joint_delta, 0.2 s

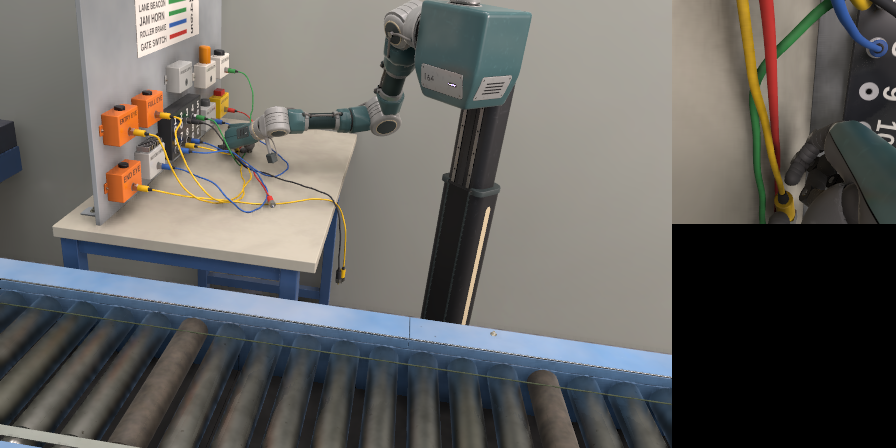R joints -22 27 26 99 -19 -55 3, 310 -608 856, -29 -70 -65, 93 -37 -1, 13, tips 17 27 106, 17 67 107, 7 43 74, -10 40 66, -21 39 60. Torso joints 804. Base. Camera 1139 989 1486, -56 -71 -43, -81 58 9

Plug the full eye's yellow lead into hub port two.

R500500500500500500500501t500500500i500501500m500500500r500499500l501500500 B500500500
